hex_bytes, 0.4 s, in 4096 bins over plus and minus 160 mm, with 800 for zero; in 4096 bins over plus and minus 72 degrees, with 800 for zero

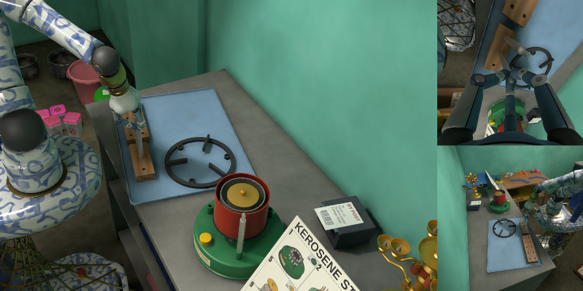R -210 877 1041, 22 96 15, 94 -25 22, 4, tips 0 -10 146, 8 4 146, -9 6 146. Base. Camera 1052, 3 68 74, 100 -4 0

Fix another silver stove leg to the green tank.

80187969E800800800FFF8008008007F07FB7F28157FA7F5800800800
